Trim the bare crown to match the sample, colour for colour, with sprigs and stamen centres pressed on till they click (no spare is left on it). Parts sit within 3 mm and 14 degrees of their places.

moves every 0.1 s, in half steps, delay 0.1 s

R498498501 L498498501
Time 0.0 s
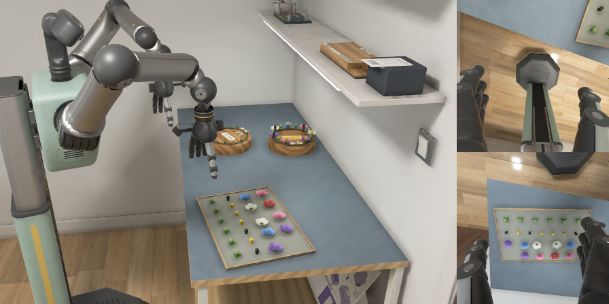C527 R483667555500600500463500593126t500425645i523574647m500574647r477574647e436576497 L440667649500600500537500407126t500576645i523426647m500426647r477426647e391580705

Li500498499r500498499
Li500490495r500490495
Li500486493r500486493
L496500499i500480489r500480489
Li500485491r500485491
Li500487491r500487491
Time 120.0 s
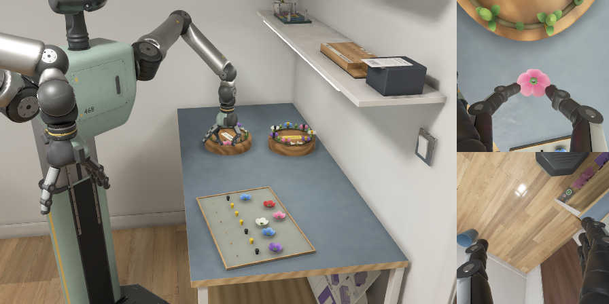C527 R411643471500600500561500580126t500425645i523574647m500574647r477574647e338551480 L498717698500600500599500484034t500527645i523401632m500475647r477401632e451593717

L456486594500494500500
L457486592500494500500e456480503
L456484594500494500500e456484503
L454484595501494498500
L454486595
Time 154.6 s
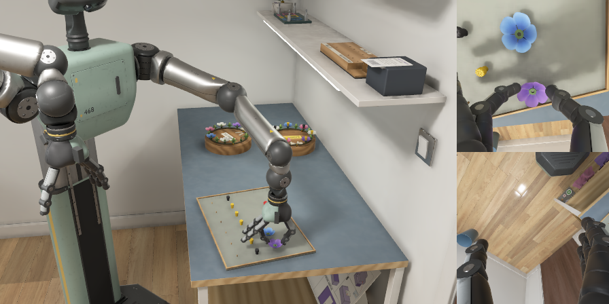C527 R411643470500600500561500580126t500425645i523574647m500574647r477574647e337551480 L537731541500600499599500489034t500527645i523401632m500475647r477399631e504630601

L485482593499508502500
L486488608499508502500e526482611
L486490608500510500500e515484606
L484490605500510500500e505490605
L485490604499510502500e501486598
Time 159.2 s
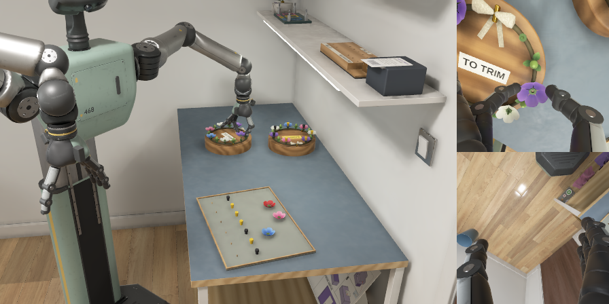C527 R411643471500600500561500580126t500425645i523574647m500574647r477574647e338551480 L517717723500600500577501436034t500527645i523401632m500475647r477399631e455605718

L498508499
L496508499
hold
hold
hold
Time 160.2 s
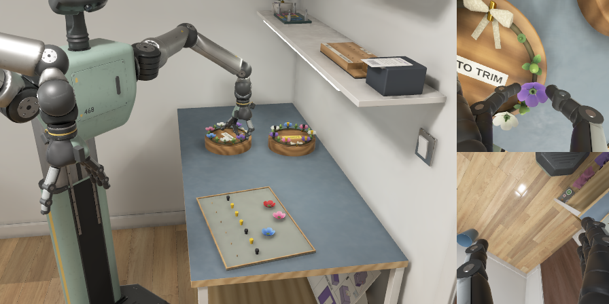C527 R411643471500600500561500580126t500425645i523574647m500574647r477574647e338551480 L517721723500600500577501436034t500527645i523401632m500475647r477399631e456606717

hold
L498498499t500499500m500501500
L498500499t500499500m500501500
Lt500501500m500499500
L498496499
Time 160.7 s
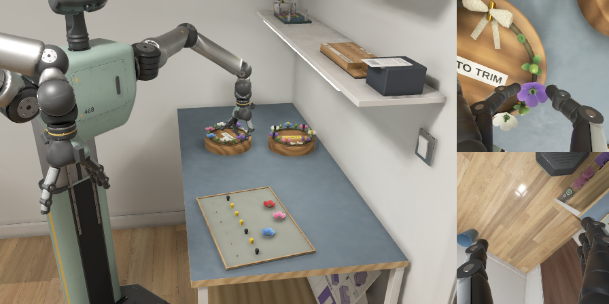C527 R411643471500600500561500580126t500425645i523574647m500574647r477574647e338551480 L517721723500600500577501436035t500527645i523401632m500475647r477399631e456606717

L498482499t500502500m500499500
L497468497t500502500m500498500
L498462483500504500500t500505500i500499499m500494500
L503466466500510500500t500504500i500498498m500495500r500499499
L511482435500512500500e502504501
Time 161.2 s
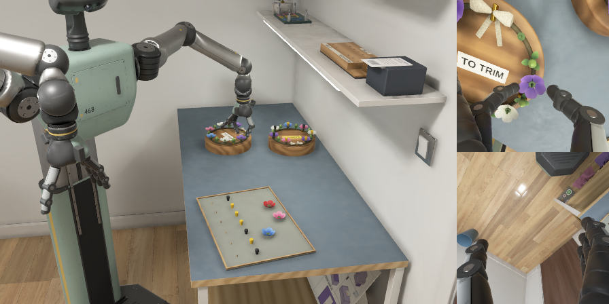C527 R411643471500600500561500580126t500425645i523574647m500574647r477574647e338551480 L517716721500600500576501435040t500530645i523401632m500472647r477399631e454604718

L518498410500512500500i500498498r500498498
L521506398500514500500i500498498
L519506397498514499500r500497497
L517506397498514499500
L516508401500512500500r500497497
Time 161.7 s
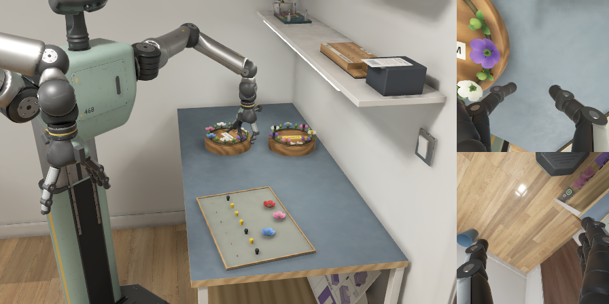C527 R412643471500600500561500580126t500425645i523574647m500574647r477574647e338551480 L522715698500600500568500426046t500533645i523398629m500469647r477400631e460606715

L519508399500512500500
L519508399500514500500
L519508399500514500500
L519506399500514500500
L519506399500514500500
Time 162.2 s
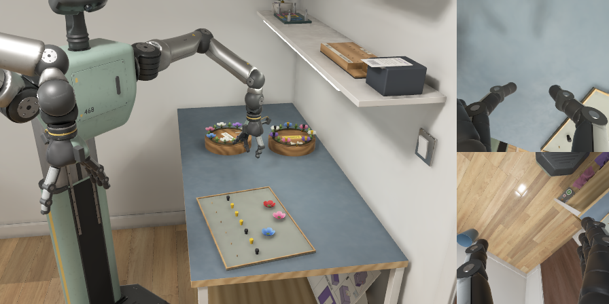C527 R411643471500600500561500580126t500425645i523574647m500574647r477574647e338551480 L527718670500600500558500418046t500533645i523398629m500469647r477400631e475610708

L519508399498512499500
L517508397498512499500
L517508399500514500500e562516438
L519506399501514498500
L521506400501512498500
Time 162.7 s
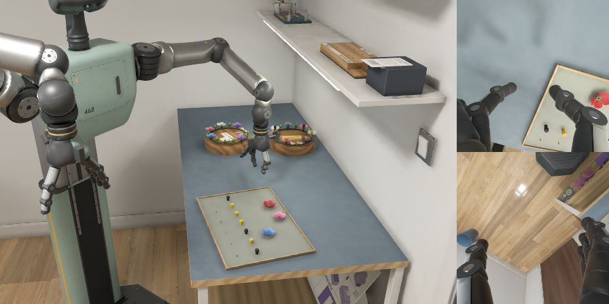C527 R411643471500600500561500580126t500425645i523574647m500574647r477574647e338551480 L532721642499600500547500412046t500533645i523398629m500469647r477400631e491616693

L518508401500512500500
L519506399500514500500
L519506399500514500500
L519508399500514500500
L519508399499514498500
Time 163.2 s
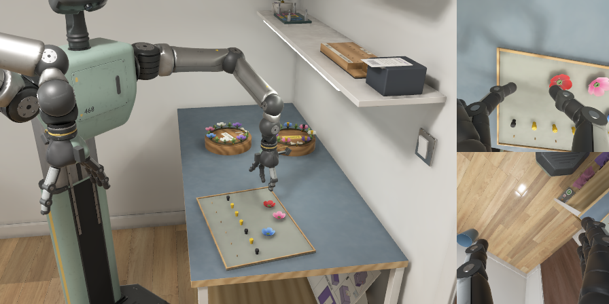C527 R411643471500600500561500580126t500425645i523574647m500574647r477574647e337551480 L537723613499600500535501406046t500533645i523398629m500469647r477400631e505621671

L518508401499512498500e529508406
L516508409500512500500
L516508417500514500500
L509514442501512498500
L504518468499508498500
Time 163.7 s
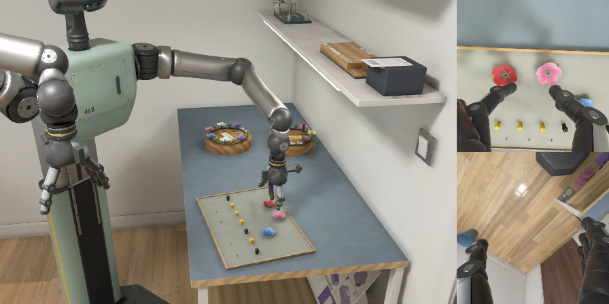C527 R411643471500600500561500580126t500425645i523574647m500574647r477574647e337551480 L542726587499600500523500403046t500533645i523398629m500469647r477400631e511624646

L501514488
hold
L498498501500500500500
L498498501
L498502501
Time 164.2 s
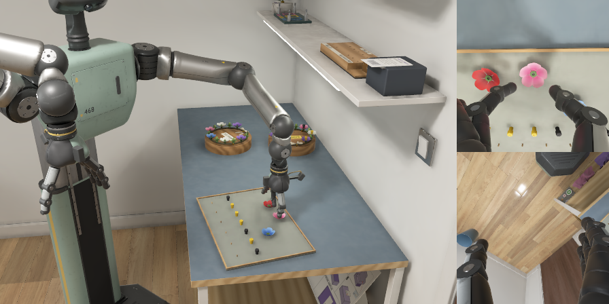C527 R411643471500600500561500580126t500425645i523574647m500574647r477574647e337551480 L543729583500600500519500402046t500533645i523398629m500469647r477400631e511626641

L497518503
L499532504
L499528504
L498514501
L498506501
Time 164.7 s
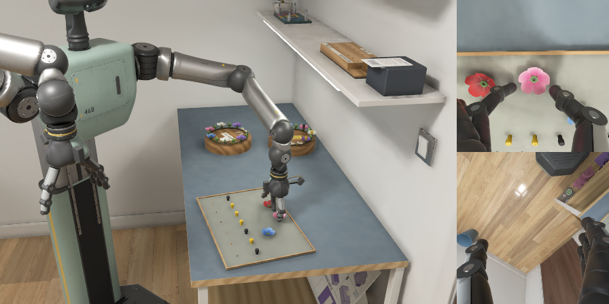C527 R411643471500600500561500580126t500425645i523574647m500574647r477574647e337551480 L543734583500600500519500402046t500533645i523398629m500469647r477400631e511628640

hold
hold
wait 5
Lt500496500m500504500r500498498
Lt500493500m500508500
Lt500490500m500506500
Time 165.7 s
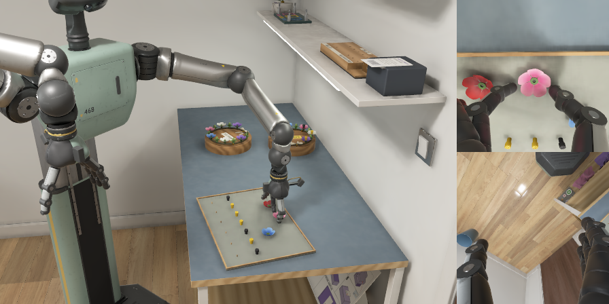C527 R411643471500600500561500580126t500425645i523574647m500574647r477574647e337551480 L543735583500600500519500402043t500531645i523398629m500471647r477400632e511629640

Lt500495500m500506500r500497497
Lt500499500m500502499
L497498503i500501501m500503499r500497498
Li500502502m500503499r500498498
Li500503503
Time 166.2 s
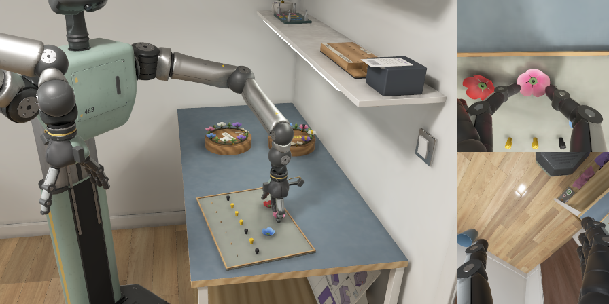C527 R411643471500600500561500580126t500425645i523574647m500574647r477574647e337551480 L543735583500600500520500402034t500527645i523398629m500475647r477400631e511629640

Lr500501500
Lr500501501
Lr500501501
L500492500
L500480500
L497468510500496500500
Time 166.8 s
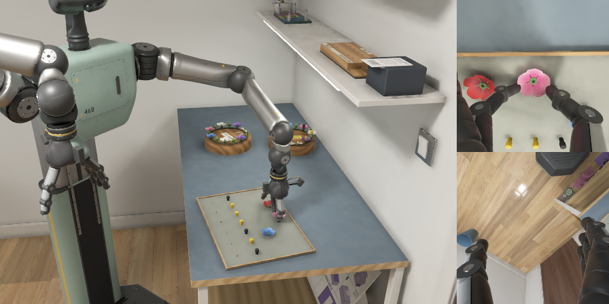C527 R411643471500600500561500580126t500425645i523574647m500574647r477574647e337551480 L543735583500600500519500402034t500527645i523401632m500475647r477400632e511629640

L493464525500488500500
L490466551500480500500
L486474583500476500500
L483482603500476500500
L483488611500474500500
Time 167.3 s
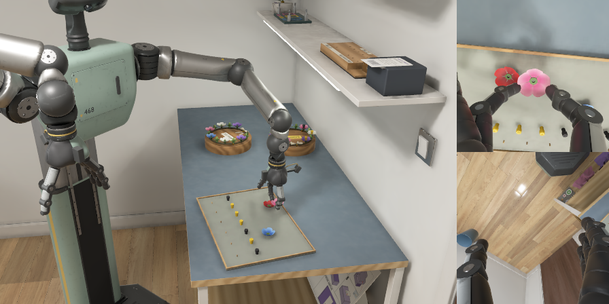C527 R411643471500600500561500580126t500425645i523574647m500574647r477574647e337551480 L542727594500600500532500405034t500527645i523401632m500475647r477401632e510624653

L484488607500474500500
L482488607499476502500
L482490607499476502500
L482490607500474500500
L481488609500474500500
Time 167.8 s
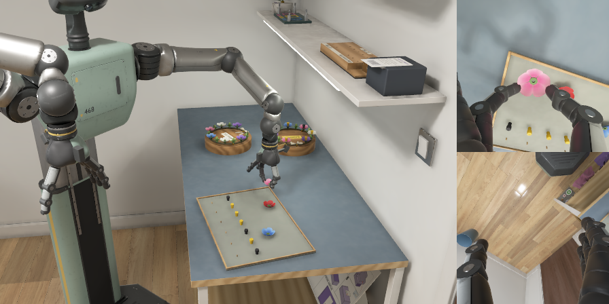C527 R411643471500600500561500580126t500425645i523574647m500574647r477574647e337551480 L538724624500600500554500416034t500527645i523401632m500475647r477401632e501620679

L481488609500474500500
L482488607500474500500
L482488607502476501500
L482488607502476501500
L482486607500474500500
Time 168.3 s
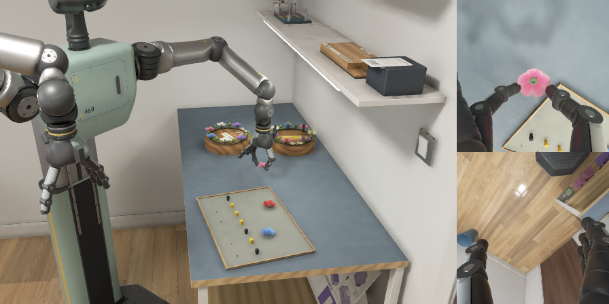C527 R411643471500600500561500580126t500425645i523574647m500574647r477574647e337551480 L534721654500600500573500431034t500527645i523401632m500475647r477401632e486615698

L482488607500474500500
L482488607500474500500
L482488605500474500500e452486533
L482488607500474500500e455492527
L482488605500476500500
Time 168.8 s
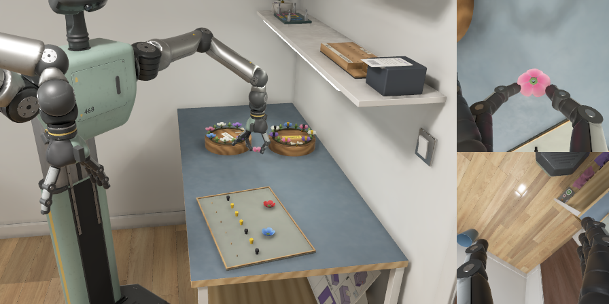C527 R411643471500600500561500580126t500425645i523574647m500574647r477574647e338551480 L530718684500600500588500452034t500527645i523401632m500475647r477401632e472609709

L482488607500476500500
L482488607500476500500
L482486607502474499500
L480486604502474501500
L482488607500474500500e491502504
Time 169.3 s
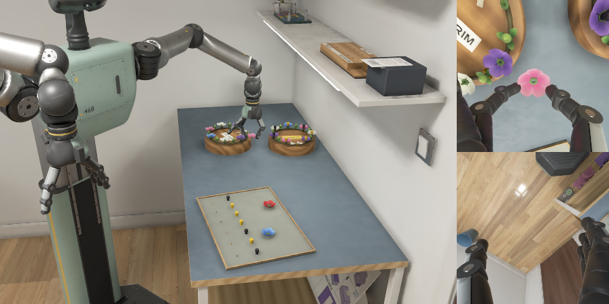C527 R411643471500600500561500580126t500425645i523574647m500574647r477574647e338551480 L526716714500600500597500474034t500527645i523401632m500475647r477401632e462605714

L485494595501478498500e493506504
L486502575501482498500
L492508545500488500500
L495514517502494501500
L498510501
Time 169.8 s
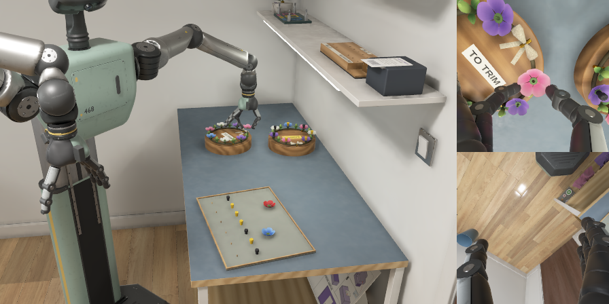C527 R411643471500600500561500580126t500425645i523574647m500574647r477574647e338551480 L523716737500600499600500493034t500527645i523401632m500475647r477401632e462606715

hold
L496498499
hold
hold
hold
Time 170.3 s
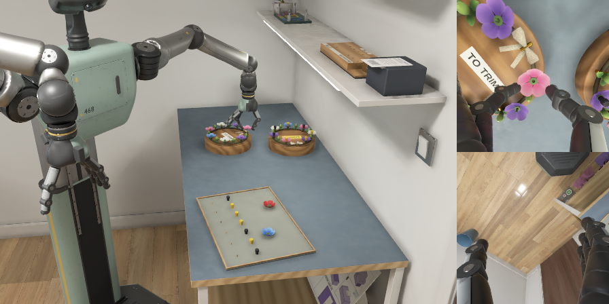C527 R411643471500600500561500580126t500425645i523574647m500574647r477574647e338551480 L523717737500600500600500493034t500527645i523401632m500475647r477401632e463607714

hold
L499498498
L497498497
hold
hold
hold
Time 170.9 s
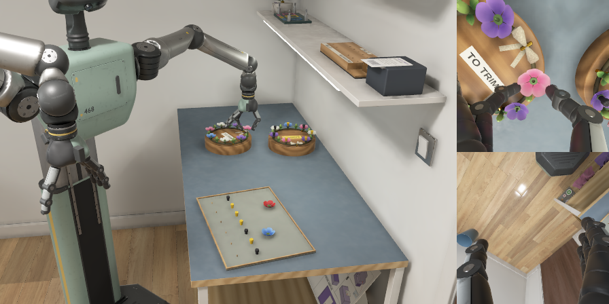C527 R411643471500600500561500580126t500425645i523574647m500574647r477574647e338551480 L523717736500600500600500493034t500527645i523401632m500475647r477401632e463607714

L498502499
L498506499
L498508499
L498506499
hold
hold
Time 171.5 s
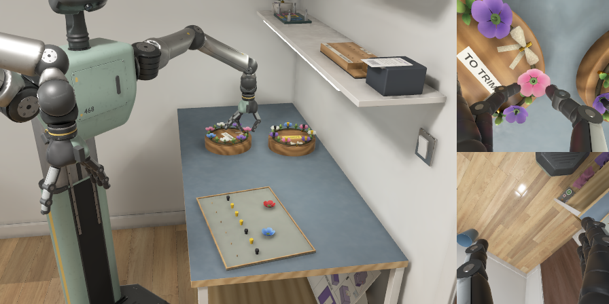C527 R411643471500600500561500580126t500425645i523574647m500574647r477574647e338551480 L523719737500600500600500493034t500527645i523401632m500475647r477401632e463607714

L496498499
hold
hold
hold
L498506501
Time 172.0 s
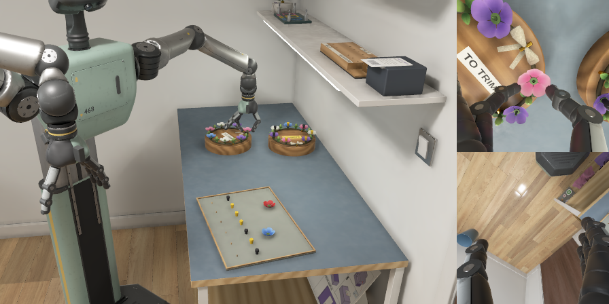C527 R411643471500600500561500580126t500425645i523574647m500574647r477574647e338551480 L523719736500600500600500493034t500527645i523401632m500475647r477401632e463607714

L498512501
hold
L498500499
hold
hold
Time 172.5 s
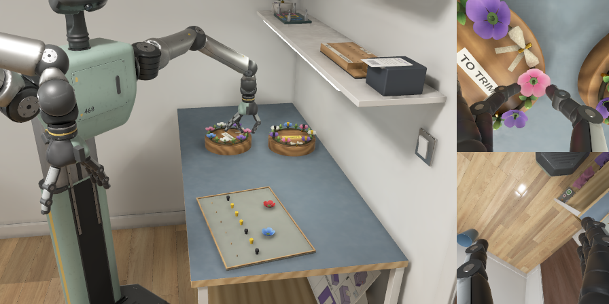C527 R411643471500600500561500580126t500425645i523574647m500574647r477574647e338551480 L524721737500600500600500493034t500527645i523401632m500475647r477401632e464608714

L496498499m500501500
L496500499t500499500
Lt500501500m500499500
L498496499
L498482499t500502500m500499500
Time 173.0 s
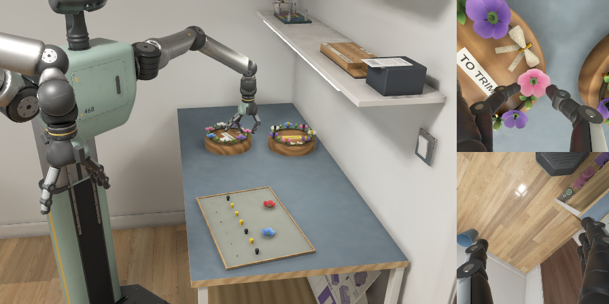C527 R411643471500600500561500580126t500425645i523574647m500574647r477574647e338551480 L523722736500600500600500493035t500528645i523401632m500475647r477401632e464608714

L497468497m500498500
L494464482498496499500t500503500i500499499m500496500r500499499
L492466461498494499500i500498498m500497500r500498498
L488480430500492500500t500501500e470496513
L486496405500490500500i500498498r500498498e475504510
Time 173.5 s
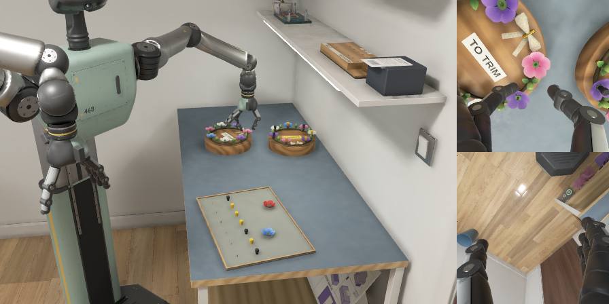C527 R411643471500600500561500580126t500425645i523574647m500574647r477574647e338551480 L522714731500600500600500497042t500531645i523400631m500471647r477400631e460605715

L485506393500490500500e486506505
L483508392500490500500i500499499r500499499e496504501
L484508390500490500500e502506501
L484508390500490500500e511508497
L483506392498490499500e519510493
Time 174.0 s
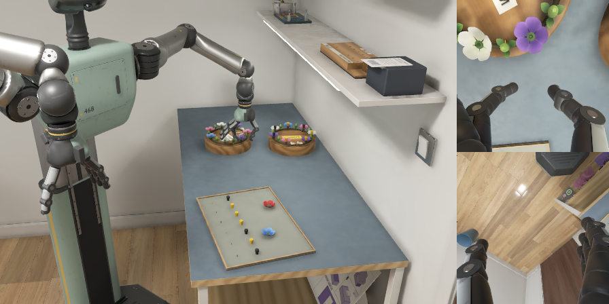C527 R411643471500600500561500580126t500425645i523574647m500574647r477574647e338551480 L518716701500600500600500507042t500531645i523398629m500471647r477398629e456606717

L483506394498490501500e528512489
L483508394499490502500e537514487
L485508393500490500500
L485508393498490499500
L483508392498490499500
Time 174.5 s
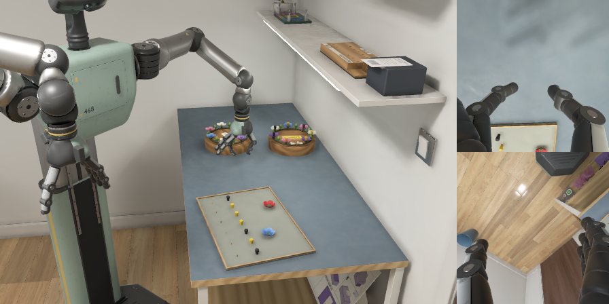C527 R411643471500600500561500580126t500425645i523574647m500574647r477574647e338551480 L514719671500600500599500516042t500531645i523398629m500471647r477398629e464609714

L483506392500490500500
L484506390500490500500
L483508392500490500500
L485508394500490500500
L485506394500490500500
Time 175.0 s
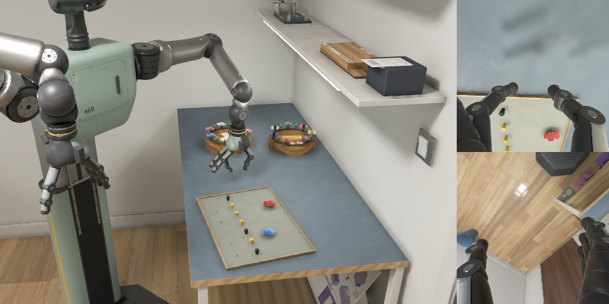C527 R411643471500600500561500580126t500425645i523574647m500574647r477574647e338551480 L509721641500600500597500526042t500531645i523398629m500471647r477398629e482613702

L485506393498490499500
L483508392498490499500e569516413
L483508394500492500500
L487506401500492500500
L486510413500490500500
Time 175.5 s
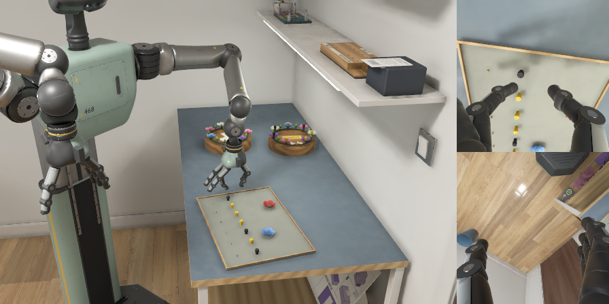C527 R411643471500600500561500580126t500425645i523574647m500574647r477574647e338551480 L505724612500600500594500534042t500531645i523398629m500471647r477398629e500618680

L490516437500490500500
L493520465500494500500
L496512484
L497504497498498499500
hold
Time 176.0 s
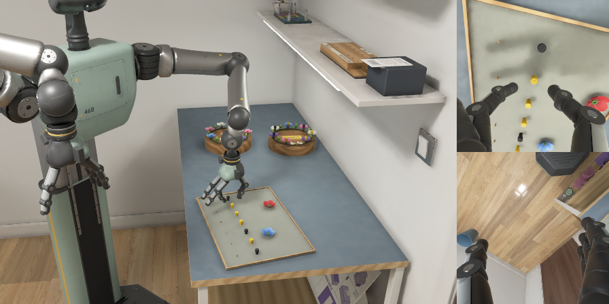C527 R411643471500600500561500580126t500425645i523574647m500574647r477574647e337551480 L503728599500600500592500540042t500531645i523398629m500471647r477398629e507623665

hold
hold
hold
L499498502
hold
L499498504
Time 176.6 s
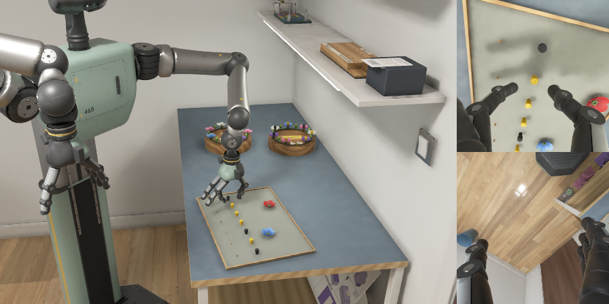C527 R411643471500600500561500580126t500425645i523574647m500574647r477574647e337551480 L503728599500600499591500541042t500531645i523398629m500471647r477398629e507623665

hold
hold
hold
L498520499t500495500m500504500
L500538500t500494500m500506500
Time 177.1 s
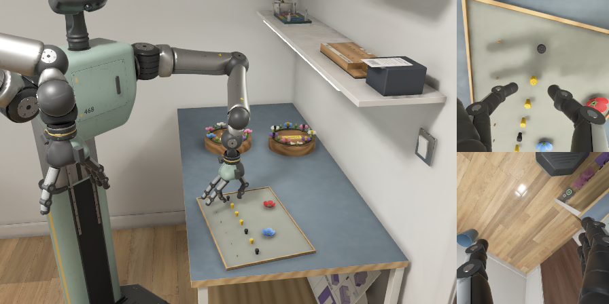C527 R411643471500600500561500580126t500425645i523574647m500574647r477574647e337551480 L503728599500600499591500541042t500531645i523398629m500471647r477398629e507623666

L500530500t500494500
L498514499t500494500m500506500
Lt500498499m500502499
L498500501t500498499i500501501m500503499r500501501
Lt500498500i500499500m500502500r500499500
Lt500499500i500500501m500501500r500500501
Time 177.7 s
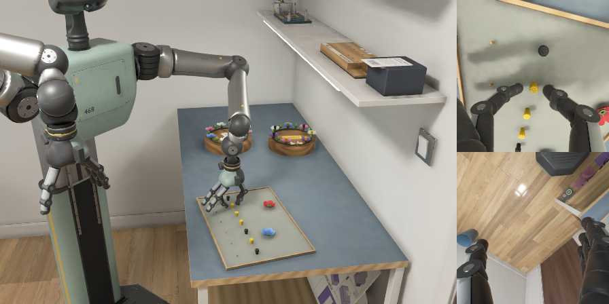C527 R411643471500600500561500580126t500425645i523574647m500574647r477574647e337551480 L503734599500600499591500541027t500523645i523398629m500479646r477398629e507626664

Li500502502m500501500r500502502
Lt500498500i500501500m500502500r500501500
Lt500495500i500499499m500505500
hold
Lt500495500m500505500
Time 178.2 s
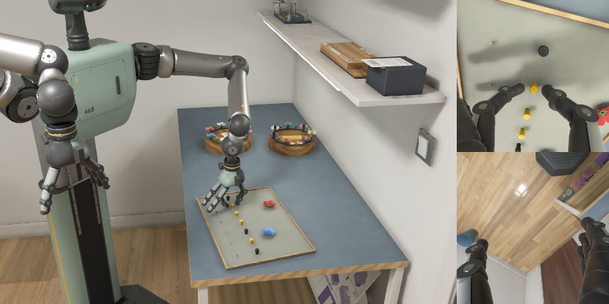C527 R411643471500600500561500580126t500425645i523574647m500574647r477574647e337551480 L503734599500600499591500541021t500521645i523399630m500482646r477401633e507626664

Lt500495500m500505500
Lt500495500m500505500
Lt500495500m500505500
Lt500499499m500503499
Lt500496498i500503503m500507497r500497498
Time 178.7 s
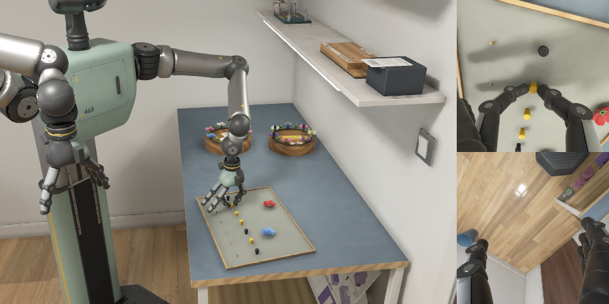C527 R411643471500600500561500580126t500425645i523574647m500574647r477574647e337551480 L503734599500600499591500541009t500515645i523397629m500487647r477402633e507626664

Lt500493496i500506505m500512494r500501501
L499494502t500492497i500506505r500505503
L499484502t500492497i500506505m500512495r500507506
L498472506i500506505r500506505
L499464518i500506505r500507504
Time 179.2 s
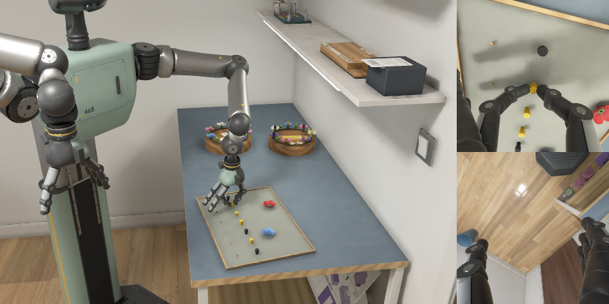C527 R411643471500600500561500580126t500425645i523574647m500574647r477574647e337551480 L503733599500600499591500541007t500514644i523403634m500489646r477406636e507625665

L499464541500496500500i500506505
L501474575500494500500r500502501
L503482598500494500500
L502486608499494502500
L501486606499496502500
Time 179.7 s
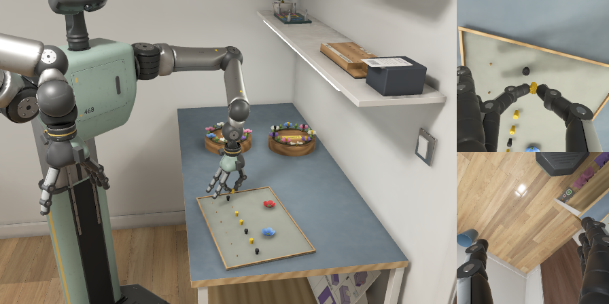C527 R411643471500600500561500580126t500425645i523574647m500574647r477574647e337551480 L504725614500600499590500544007t500514644i523412641m500489646r477416643e500620681

L502488602500496500500
L502488602500494500500
L501488604499494502500
L501488604499494502500
Re502500499 L501488606500494500500e426484553
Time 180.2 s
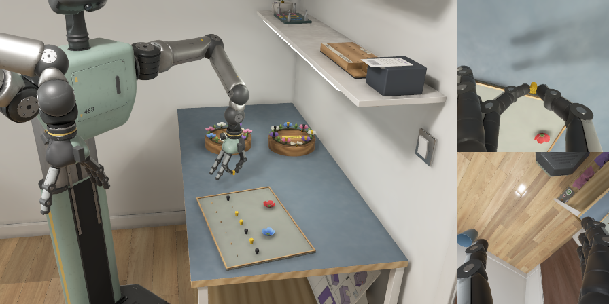C527 R411643471500600500561500580126t500425645i523574647m500574647r477574647e338551480 L506722643499600498588502548007t500514644i523412641m500489646r477416643e481613703

L501488604500494500500e426488544
L502488602500494500500e432486536
L501488604502494501500e441484528
L501488604500494500500e444486522
L502488602500496500500e447488521
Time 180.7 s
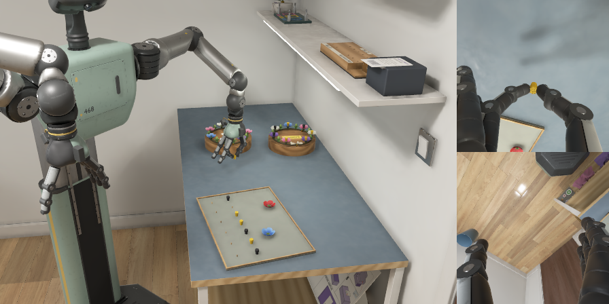C527 R411643471500600500561500580126t500425645i523574647m500574647r477574647e338551480 L507719673498600498585502553007t500514644i523412641m500489646r477416643e461608715

L501488604500496500500
L501486604500494500500
L501486604500494500500
L501488604502494501500
L501488604502494501500e487496503
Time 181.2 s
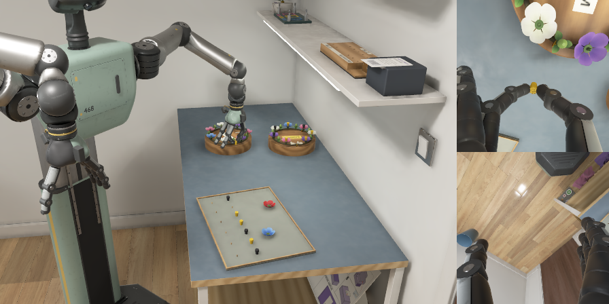C527 R411643471500600500561500580126t500425645i523574647m500574647r477574647e338551480 L509716701498600497582503557007t500514644i523412641m500489646r477416643e450604719

L501486604500494500500e491500502
L501486604500494500500
L501486604500494500500
L502488602500494500500
L502488602
